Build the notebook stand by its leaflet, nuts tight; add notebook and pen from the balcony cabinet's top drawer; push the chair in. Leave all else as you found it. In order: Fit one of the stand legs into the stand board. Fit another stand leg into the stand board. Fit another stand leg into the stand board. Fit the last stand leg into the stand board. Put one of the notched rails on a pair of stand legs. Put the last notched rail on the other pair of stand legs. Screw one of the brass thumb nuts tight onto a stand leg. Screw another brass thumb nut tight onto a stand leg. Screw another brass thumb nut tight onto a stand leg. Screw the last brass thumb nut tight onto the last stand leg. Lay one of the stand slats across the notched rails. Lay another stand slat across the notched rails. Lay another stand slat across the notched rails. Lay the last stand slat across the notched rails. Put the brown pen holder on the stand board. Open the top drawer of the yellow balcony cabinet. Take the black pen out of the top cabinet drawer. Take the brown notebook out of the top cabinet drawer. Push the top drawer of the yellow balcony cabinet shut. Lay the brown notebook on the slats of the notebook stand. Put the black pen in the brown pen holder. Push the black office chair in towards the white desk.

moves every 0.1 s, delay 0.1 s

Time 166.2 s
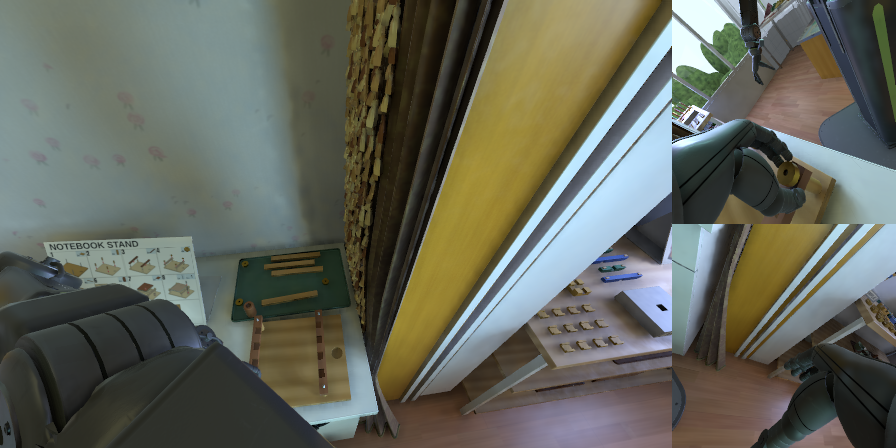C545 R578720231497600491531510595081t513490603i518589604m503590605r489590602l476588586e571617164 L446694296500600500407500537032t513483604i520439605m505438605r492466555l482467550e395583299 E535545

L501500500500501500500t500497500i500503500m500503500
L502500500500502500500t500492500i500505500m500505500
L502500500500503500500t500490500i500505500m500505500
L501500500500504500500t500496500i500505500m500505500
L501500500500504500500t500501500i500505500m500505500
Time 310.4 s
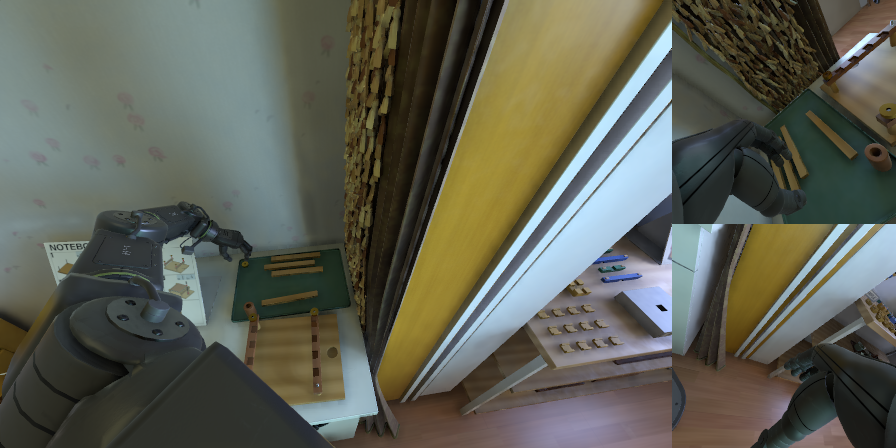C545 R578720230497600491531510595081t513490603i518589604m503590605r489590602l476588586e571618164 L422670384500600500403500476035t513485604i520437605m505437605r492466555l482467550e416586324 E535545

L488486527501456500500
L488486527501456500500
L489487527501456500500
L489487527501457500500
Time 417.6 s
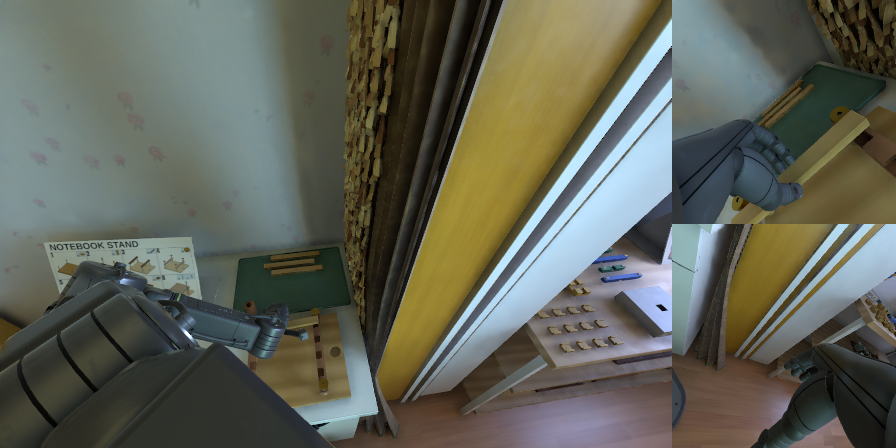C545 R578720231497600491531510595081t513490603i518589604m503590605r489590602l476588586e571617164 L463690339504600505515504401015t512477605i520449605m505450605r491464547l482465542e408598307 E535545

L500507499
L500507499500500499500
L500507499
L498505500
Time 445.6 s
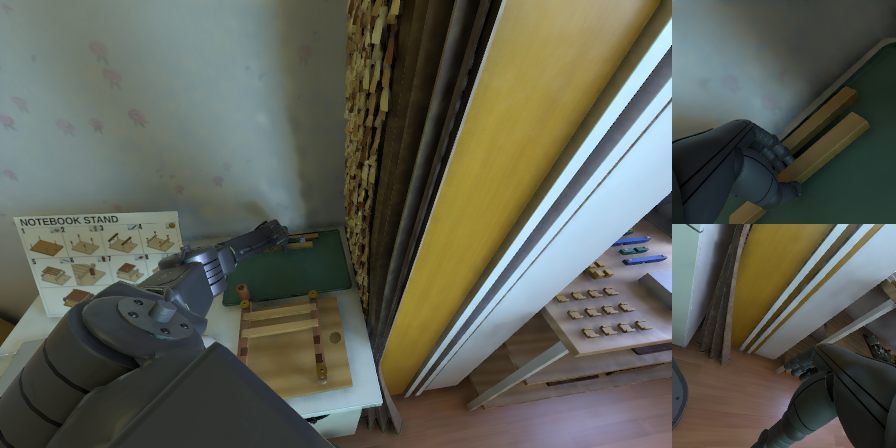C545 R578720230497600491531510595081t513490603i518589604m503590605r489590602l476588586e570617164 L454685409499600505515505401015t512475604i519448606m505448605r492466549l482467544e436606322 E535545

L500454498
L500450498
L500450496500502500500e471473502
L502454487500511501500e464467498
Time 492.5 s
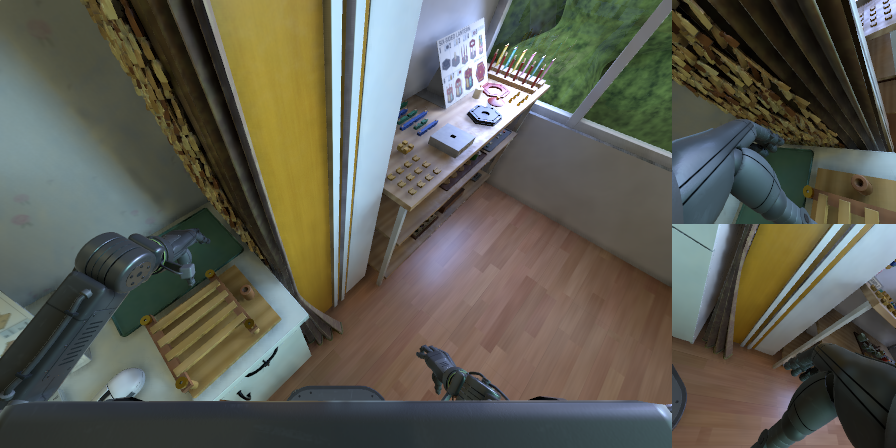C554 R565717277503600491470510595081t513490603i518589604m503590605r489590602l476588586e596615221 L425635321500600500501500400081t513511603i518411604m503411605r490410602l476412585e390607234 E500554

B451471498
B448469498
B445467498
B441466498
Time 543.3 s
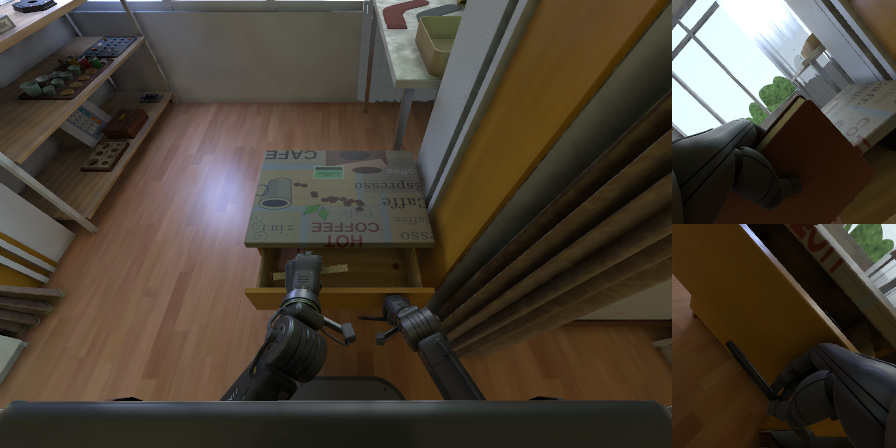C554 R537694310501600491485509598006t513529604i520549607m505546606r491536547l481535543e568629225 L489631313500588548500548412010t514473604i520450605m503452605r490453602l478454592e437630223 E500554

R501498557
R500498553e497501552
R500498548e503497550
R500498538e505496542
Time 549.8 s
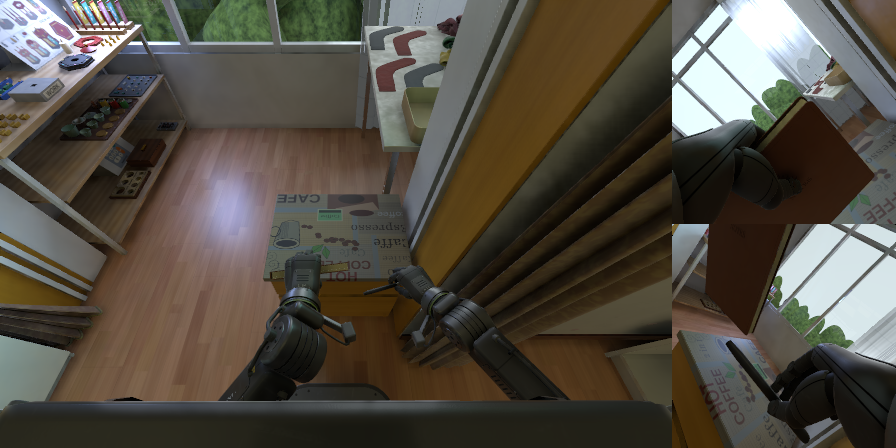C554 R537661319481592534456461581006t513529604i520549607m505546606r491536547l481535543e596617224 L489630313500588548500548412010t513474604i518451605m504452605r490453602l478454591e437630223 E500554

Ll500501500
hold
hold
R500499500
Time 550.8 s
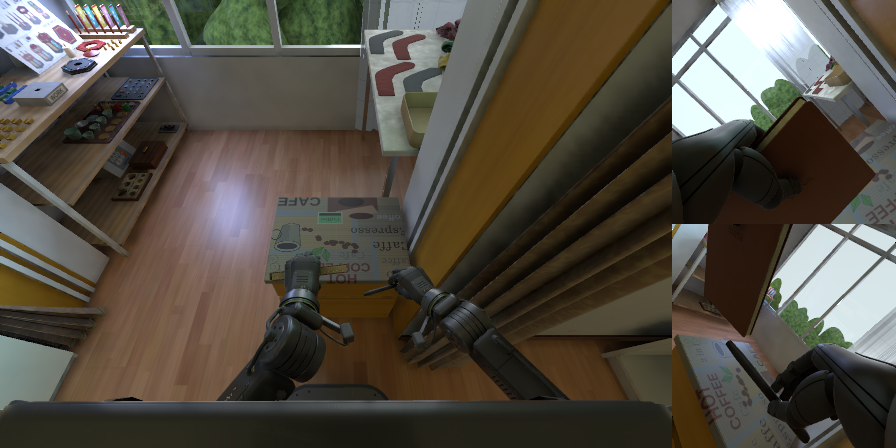C554 R537661319479591536455458579006t513529604i520549607m505546606r491536547l481535543e596617224 L487633314499589546499546411010t513474604i518451605m504451605r490453602l478454591e436630223 E500554

R508469494524485509500 L453534512479511512500
R507471495525486502500 L447539514476513514500e448488533
R505475497525489495500 L444541514475513515500e448484536
R503481499524492487500 L444541514474513515500
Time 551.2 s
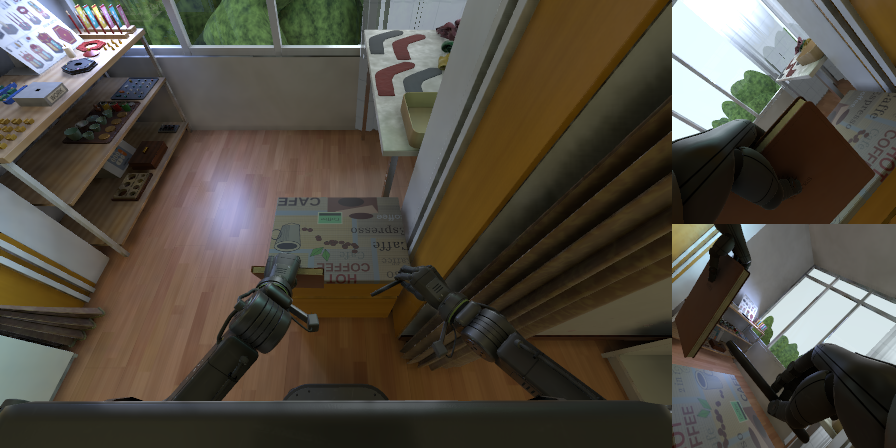C554 R540652318466578553448438559006t513529604i520549607m505546606r491536547l481535543e607608225 L473644317492596526483524405010t513474604i518451605m504451605r490453602l478454591e423628230 E500554

R501485501523496481500 L444539514475514515500
R500489502522498477500 L447535512477518518500
R499490502521500476500 L452528510481523520500
R499491502521500476500 L459519506487528522500
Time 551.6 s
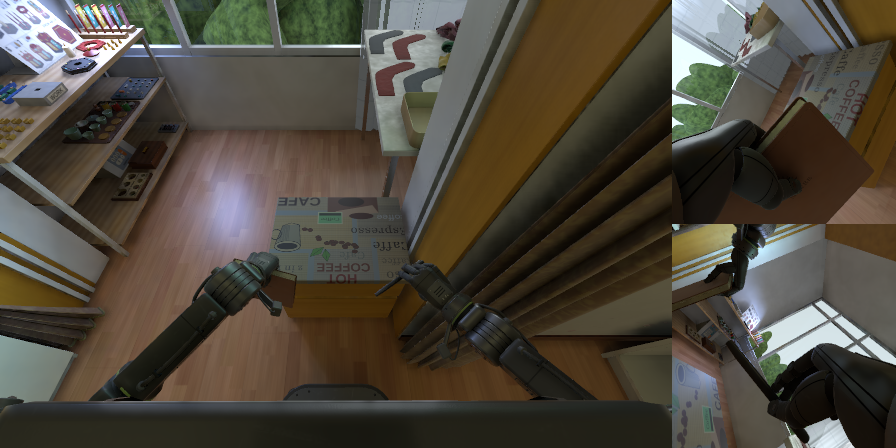C554 R541647319477568569433437540005t513529604i520549607m505546606r491536547l481535543e607607222 L456657320477597503465494406010t513474604i518451605m504451605r490453602l478454591e409622241 E500554

R499492502520501476500 L467510503492532523500
R500492502521501476500 L474504499496535523500
R500493502521501475500 L479499498498536522500
R501493503520501475500 L481498497499536521500
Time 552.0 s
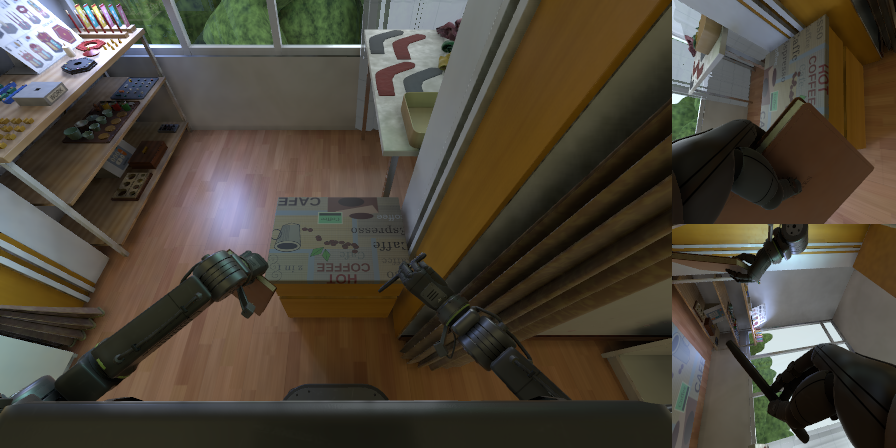C554 R541644320494555583418449527005t513529604i520549607m505546606r491536547l481535543e601611217 L445661322455589506440474425010t513474604i518451605m504451605r490453602l478454591e400615248 E500554

R501493503520501475500 L482497496500536521500
R501493504520501476500 L484497496500537521500
R500493503520500476500 L485497496500537521500
R501493503520500476500t501513496i499493498 L488498496500537521500
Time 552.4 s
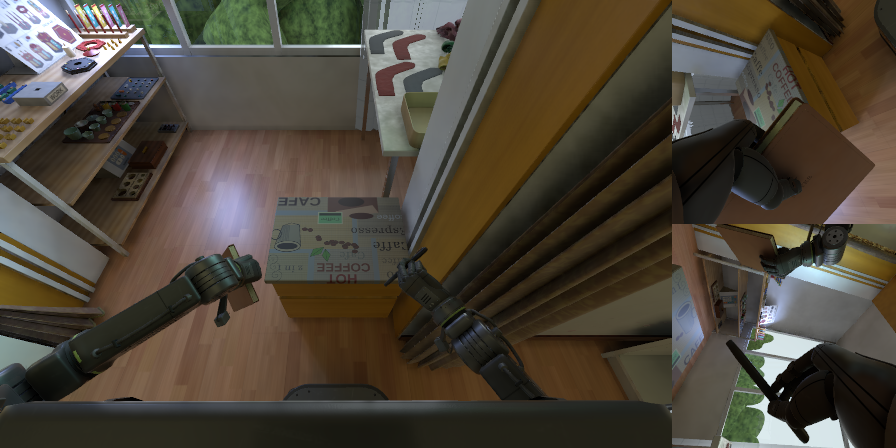C554 R542642322507535593407468519005t513529604i520549607m505546606r491536547l481535543e595614213 L439660321442577527423458453010t513474604i518451605m504451605r490453602l478454591e392607251 E500554

R501494503520500475500 L490498496500536521500
R502494503520501475500 L493499496500536521500
R501494503519501477500 L494499496500536522500
R501495502514501483500 L496500496500536522500
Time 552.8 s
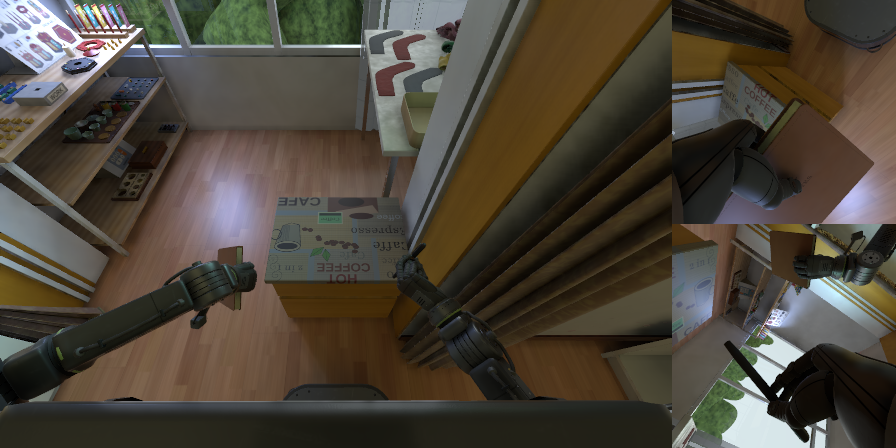C554 R542639323513511599402490514006t513529605i521548607m505546606r491536547l481535543e589617211 L436660321441564550422440484010t513474604i518451605m504451605r490453602l478454591e388601253 E500554

L498500496500537522500
R501499500504500496500 L499499496501536522500
L500498496502536522500
L503495497505535523500
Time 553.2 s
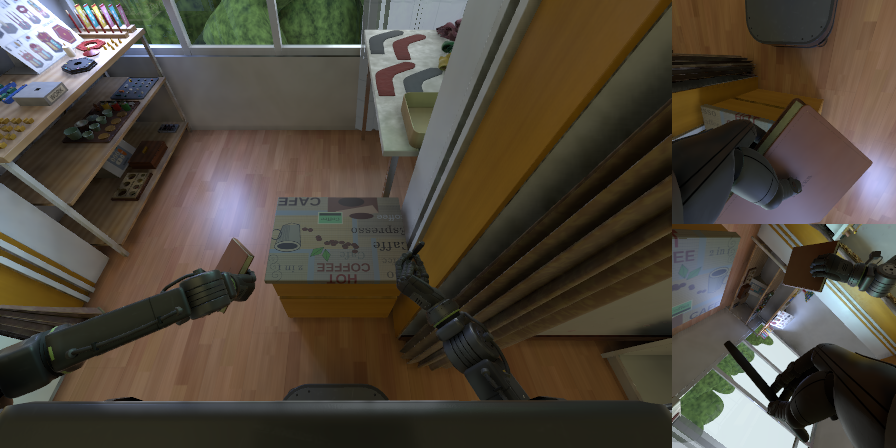C554 R542638324514500599401500514006t513529605i521548607m505546606r491536547l481535543e585619210 L436660321452551572437423513010t513474604i518451605m504451605r490453602l478454591e386598254 E500554

L505492498508533524500
L510487500514531524500
L514483501519528524500
L519479501524525523500
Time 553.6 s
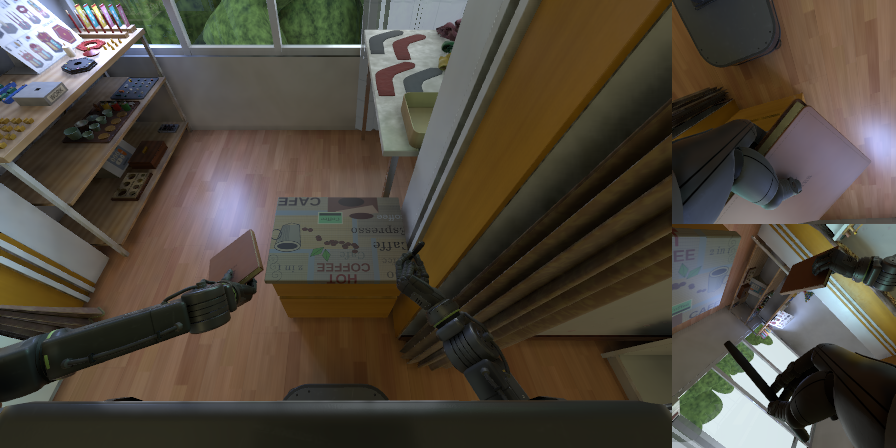C554 R542638324514500599401500514006t513529605i521548607m505546606r491536547l481535543e585619210 L438657322471533590466409522010t513474604i518451605m504451605r490453602l478455591e385596255 E500554

L521476502527522522500
L522474502528520520500
L521475502527518518500
L515482501520513513500
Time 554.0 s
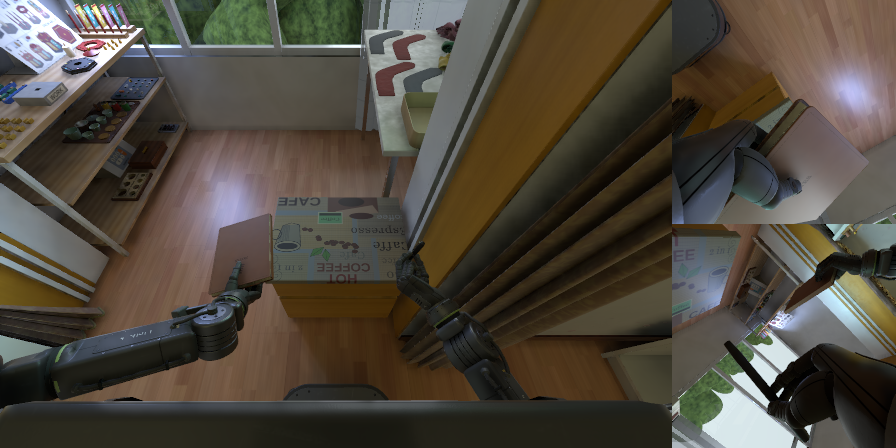C554 R542638324514500599401500514006t513529605i521548607m505546606r491536547l481535543e584619210 L444649323490502599492400502010t513474604i518451605m504451605r490453602l478455591e386599253 E500554

L509489500
hold
hold
Lt502468485m499507497r501503499l499501500
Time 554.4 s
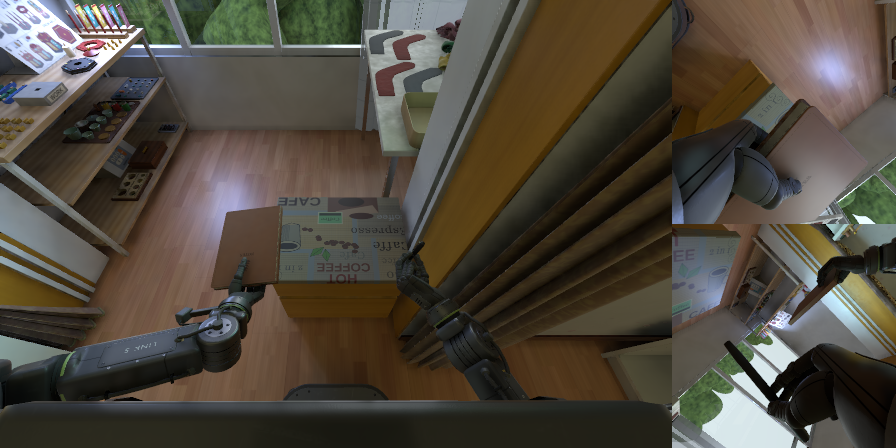C554 R542638324514500599401500514006t513529605i521548607m505546606r491536547l481535543e584619210 L448645324499489599500401489010t513474604i518451605m504452605r490453601l478455591e387600252 E500554

hold
Rt502514495 L500499499501500500500
hold
hold
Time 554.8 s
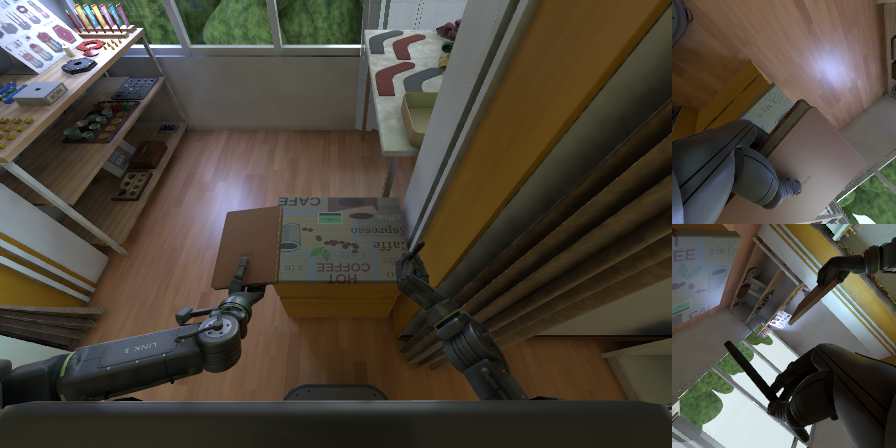C554 R542638324514500599401500514006t513529605i521548607m505546606r491536547l481535543e584619210 L448645324499489599500401489010t513474604i518451605m503452605r490453601l477455591e387600252 E500554

R501499498
hold
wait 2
L501498500501500500500
B503504506
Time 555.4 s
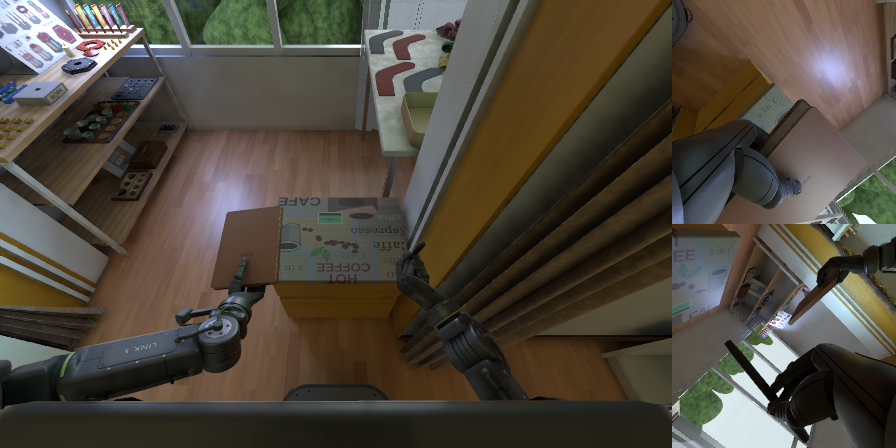C554 R543638324514500599401500514005t514529605i521548607m505546606r491536547l481535543e585619209 L447645323499488599500401488010t513474604i518451605m503452605r490453601l477455591e387600252 E500554

B507510516
L499500500r500502500l501501500 B513519528
B518526539
B522534549
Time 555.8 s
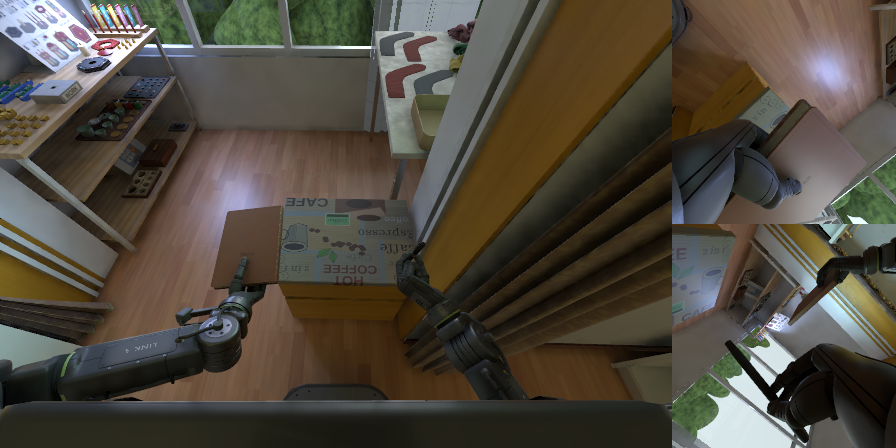C554 R542638324514499599401499514005t514529605i521548607m505546606r491536547l481535543e583619210 L447645324499488599500401488010t513474604i518451605m503452605r490453602l477455591e386601253 E500554

B526540559
Lt502468484r500504499 B529546567
B532550573
B534554578
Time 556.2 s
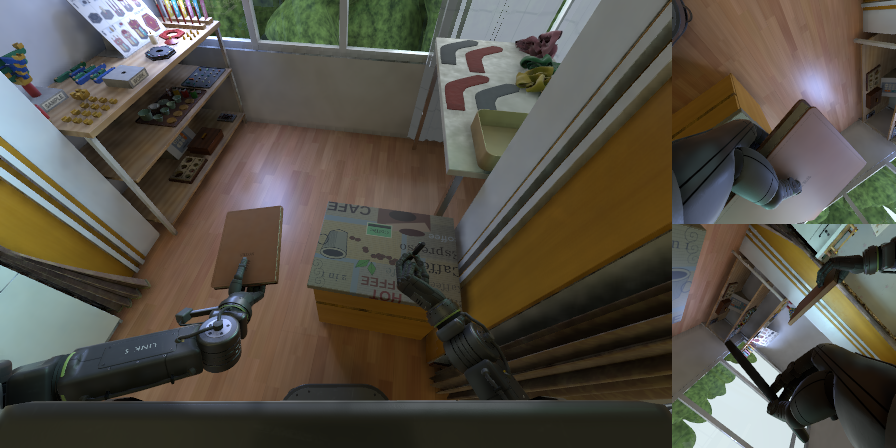C554 R542638324514500599401500514005t514529605i521548607m505546606r491536547l481535543e584619210 L447645324499488599500401488010t513474604i518451605m503452605r490453602l478455591e386601252 E500554

B535556582
B535557584
B535557583
B534556581
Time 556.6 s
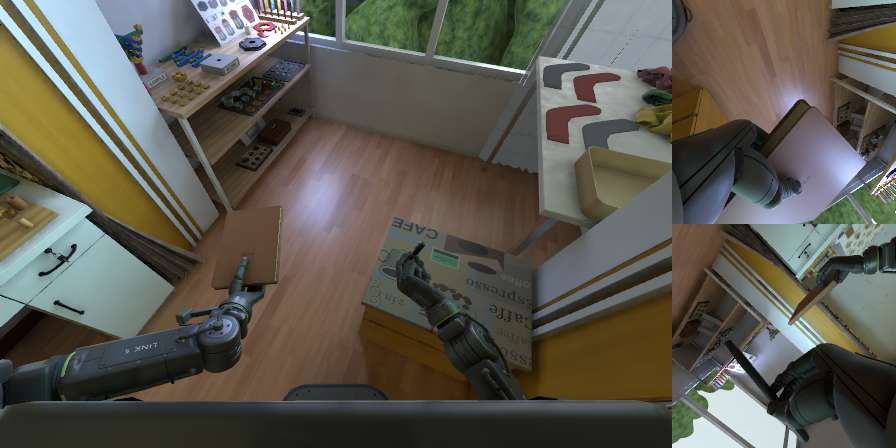C555 R542638324514500599401500514005t514529605i521548607m505546606r491536547l481535543e584619209 L447645323499488599500401488010t513474604i518451605m503452605r490453602l478456591e387601252 E500554

L500498498 B533553577
B531549571
B528544564
B524538556
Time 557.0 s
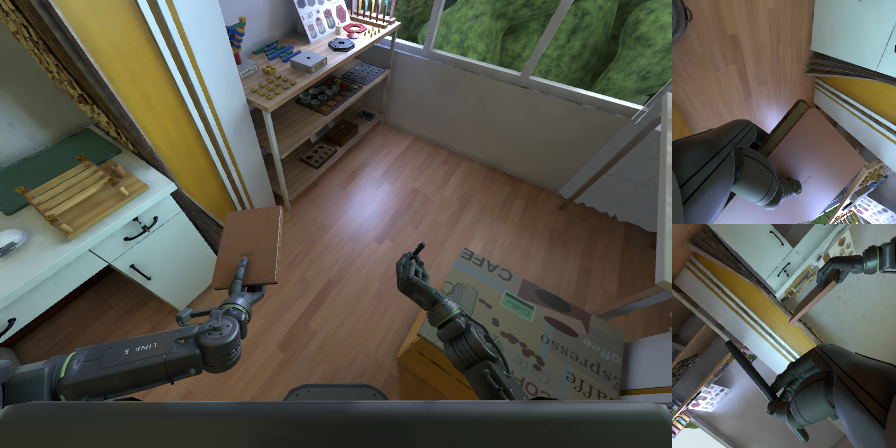C555 R543638323514500599401500514005t514529605i521548607m505546606r491536547l481535543e585619209 L448645323499488599500401488010t513474604i518451605m503452605r490453602l478456591e388600252 E500554

B520531546
B516524535
Lt501468484r501505498l499501500 B511516524
B506508513
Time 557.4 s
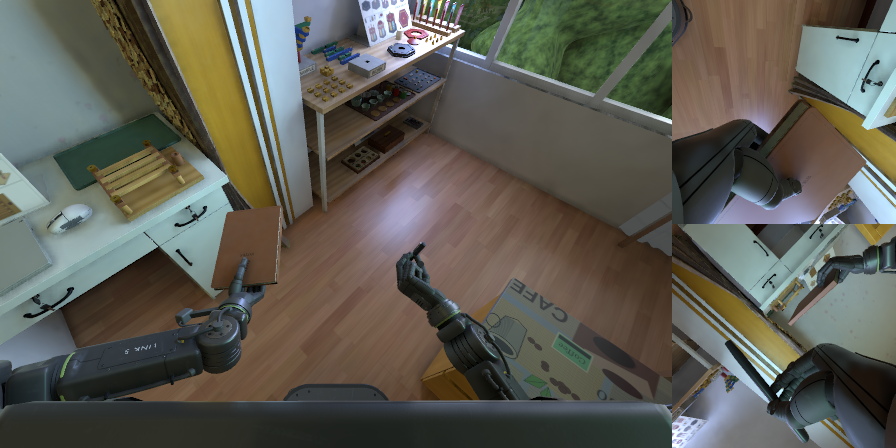C555 R543637323514500599401500514005t514529605i521548607m505546606r491536547l481535543e585619209 L448645323500488599500401488010t513474604i518451605m503452605r490453602l478456591e388600252 E500554

B504502506
B509499508
B517499515
B525500524
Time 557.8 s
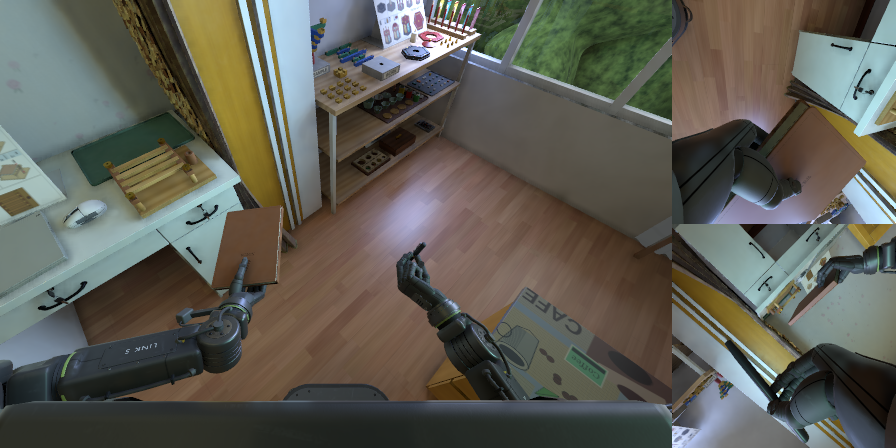C554 R543637324514499599401500514005t514529605i521548607m505546606r491536547l481535543e585619210 L448645324500488599500401488010t513474604i518451605m503452605r490454602l477456591e387601253 E500554

B533500531
B541501538
Lm501506498r500504498l501501499 B548501545
B553501551
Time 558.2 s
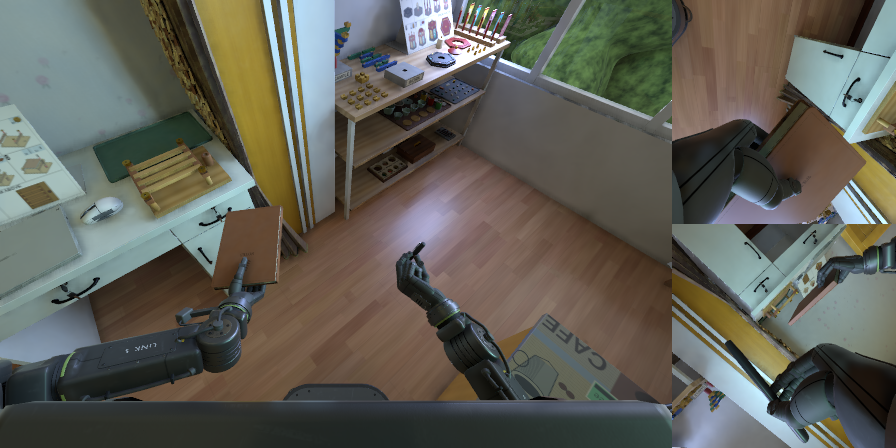C554 R543637324514499599401500514005t514529605i521548607m505546606r491536547l481535543e585619210 L448645324499488599500401488010t513474604i518451605m503452605r490454602l477456591e387601253 E500554

B558501555
B562502559
B565502563
B568503565
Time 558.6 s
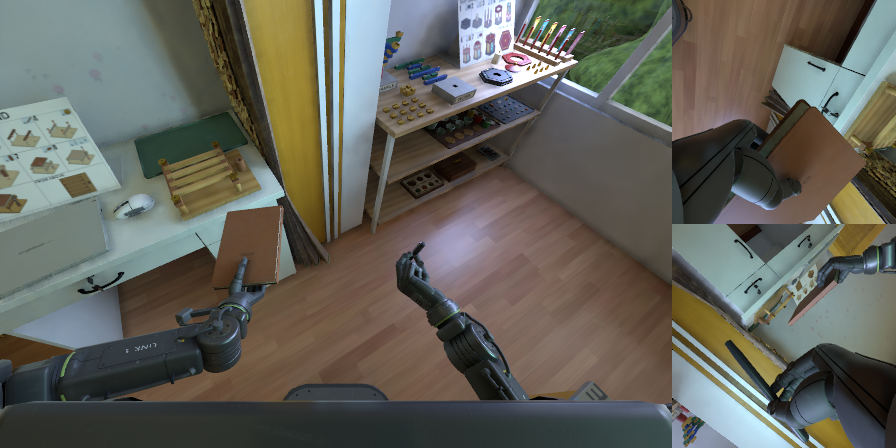C554 R542638324514499599401500514005t514529605i521548607m505546606r491536547l481535543e584619210 L447645324499488599500401488010t513474604i518451605m503452605r490454602l477456591e387601253 E500554

B569503566
B569503566
B568502565
B567502563
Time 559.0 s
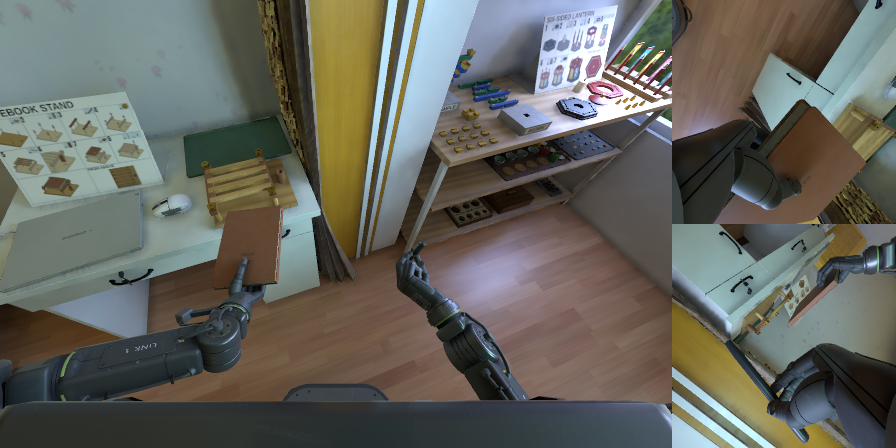C554 R542638324514500599401500514005t514529605i521548607m505546606r491536547l481535543e584619209 L447645323499488599500401488010t513474604i518451605m503452605r490454602l477456591e387600252 E500554

B563502560
B559502556
B554501552
B549501546
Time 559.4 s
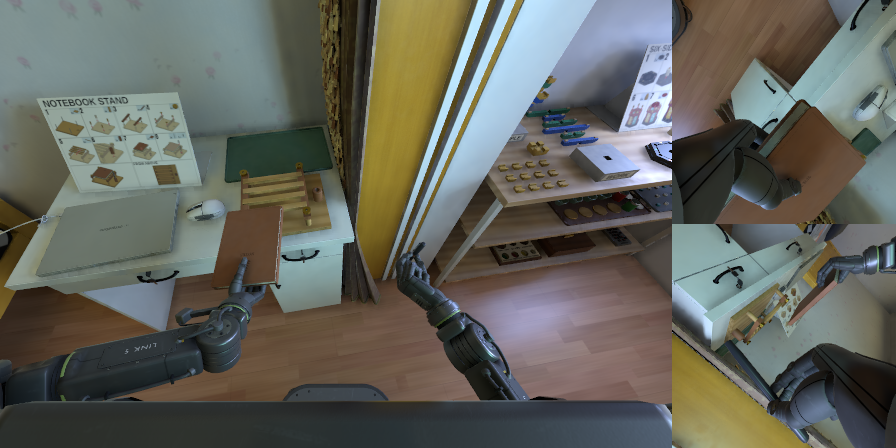C555 R542638323514500599401500514005t514529605i521548607m505546606r491536547l481535543e584619209 L447645323499488599500401488010t513474604i518451605m503452605r490454602l477456591e387600252 E500554

B542500540
R500499498 B535500533
B527500526
B520500519
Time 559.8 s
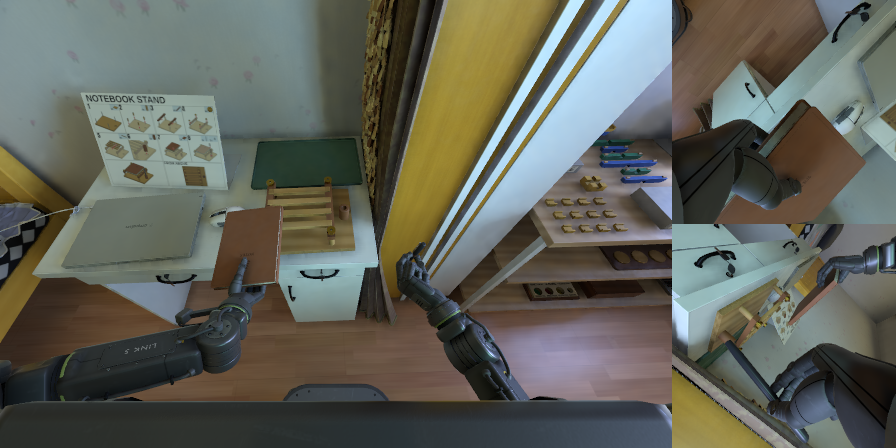C555 R543638323514500599401500514005t514529605i521548607m505546606r491536547l481535543e584619208 L448645323499488599500401488010t513474604i518451605m503452605r490454602l477456591e387600251 E500554

B511500511
hold
Lt501468484l502501500
hold
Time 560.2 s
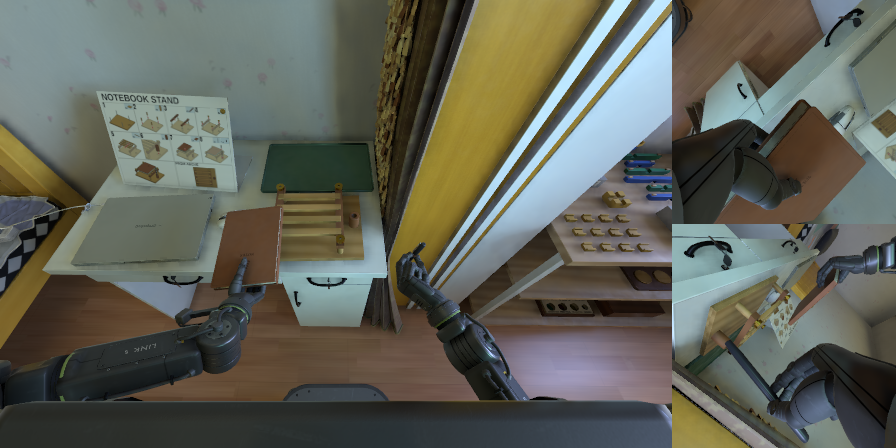C555 R543638323514500599401500514005t514529605i521548607m505546606r491536547l481535543e584619208 L448645323499488599500401488010t513474604i518451605m503452605r490454602l477456591e387600251 E500554

hold
hold
hold
hold
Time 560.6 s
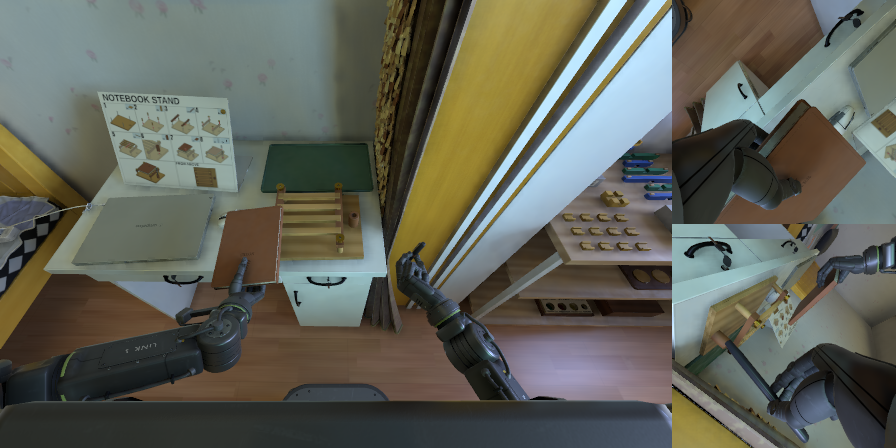C554 R542638324514500599401500514005t514529605i521548607m505546606r491536547l481535543e584619210 L448645324499488599500401488010t513474604i518451605m503452605r490454602l478456591e387601252 E500554

hold
L511499507l500501500
L522501517500501501500
L535502529500502502500
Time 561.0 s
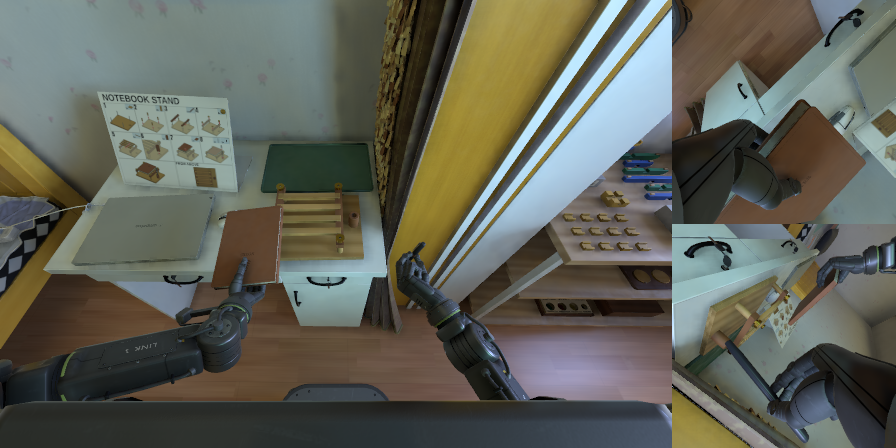C554 R543638324514500599401500514005t514529605i521548607m505546606r491536547l481535543e585619210 L448645324499488599500401488010t513474604i518451605m503452605r490454602l478456591e387601253 E500554

L545503537500502503500
L551503542500502503500
L553503543500502503500
L551506542499503503500
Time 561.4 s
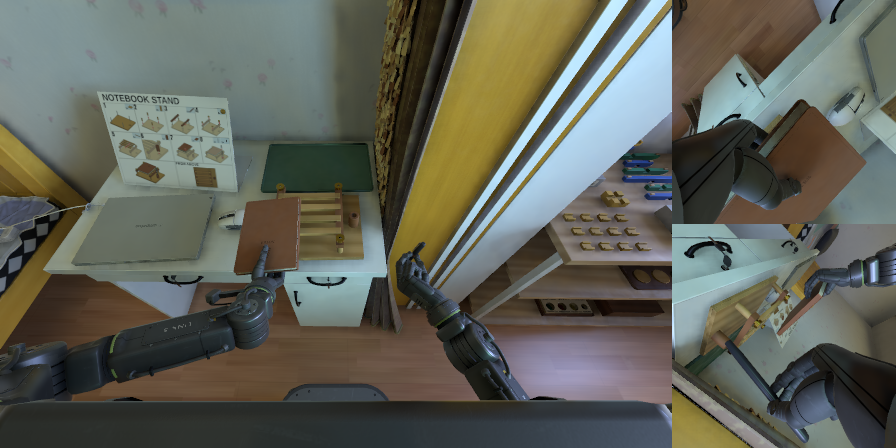C554 R542638324514500599401500514005t514529605i521548607m505546606r491536547l481535543e584619209 L460646334501488599502401488010t513474604i518451605m503452605r490454602l478456591e398609261 E500554

L547510539499502503500
L537516532
L527519524500501501500
L515516513
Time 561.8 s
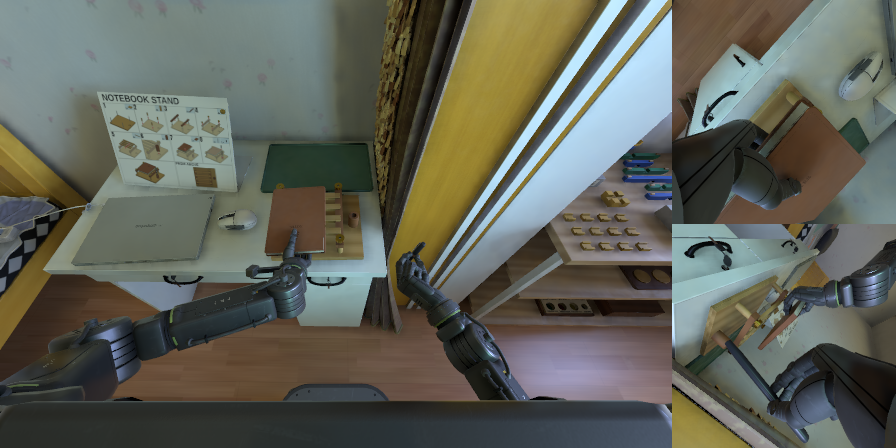C554 R542638324514500599401500514005t514529605i521548607m505546606r491536547l481535543e584619209 L475650347503489599505401489010t513474604i518451605m503452605r490454602l478456591e412616271 E500554

L507509506
hold
hold
hold
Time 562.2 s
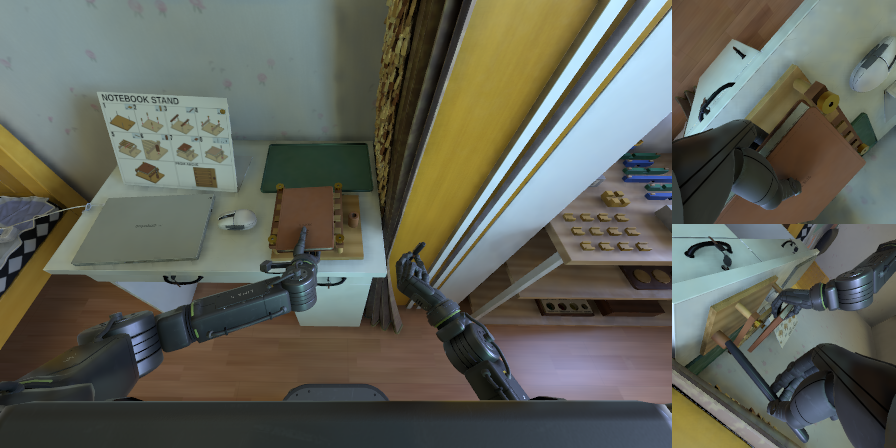C554 R542638324514500599401500514005t514529605i521548607m505546606r491536547l481535543e584619209 L479654351504490599506401489010t513474604i518451605m503452605r490454602l478456591e417617273 E500554

hold
hold
L499499498
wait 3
Lr501503499l499501499
hold
hold
L500503499
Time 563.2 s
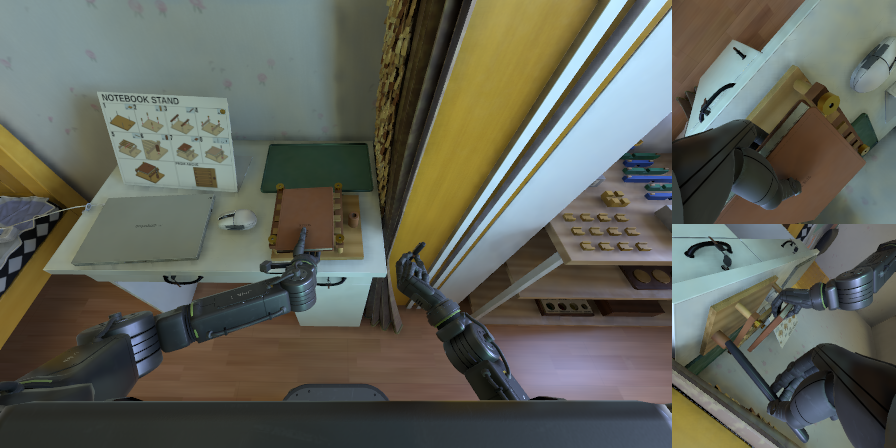C554 R542638324514500599401500514005t514529605i521548607m505546606r491536547l481535543e584619209 L478654351504490599506401490010t513474604i518451605m503452605r490453602l477456591e417617273 E500554

L500507500501501500500
Rt501513496i498493497m500494498 L500511500
L499511500l501502500
L500511499
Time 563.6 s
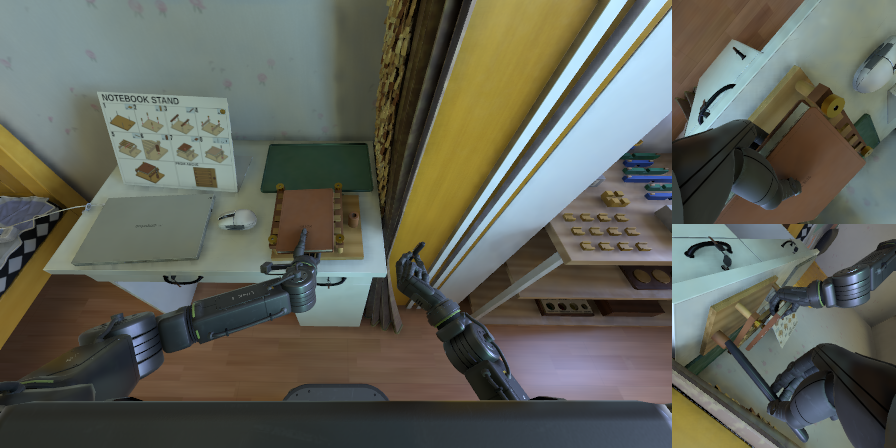C554 R542638324514500599401500514006t513529605i520548606m506546606r491536547l481535543e584619209 L478656351505489599506401489010t513474604i518451605m503452605r490453602l477456591e418617273 E500554

L499510499501500500500
L500507499
hold
Rt501513495m499493496
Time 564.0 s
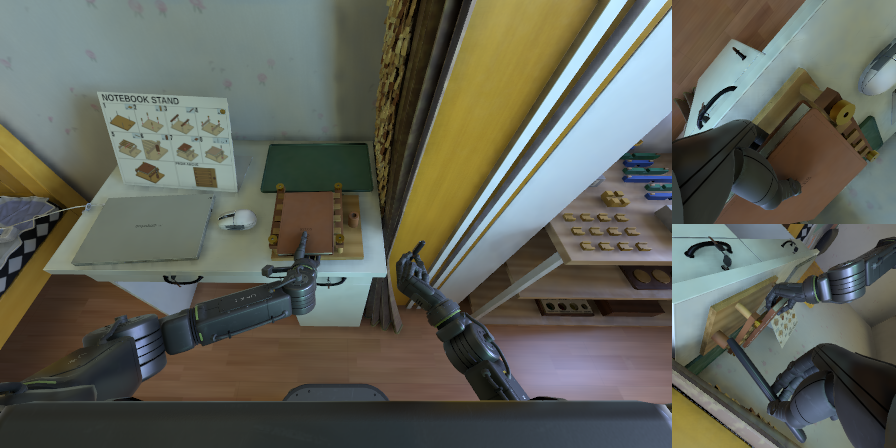C554 R542638324514500599401500514006t513529605i520548606m506546606r491536547l481535543e584619209 L478660351505489599506401489010t512474604i518451605m503452605r490453602l477456591e419618272 E500554

hold
hold
Li498518491l501501499
L500500499t500475491i499514494m500504498r500503499
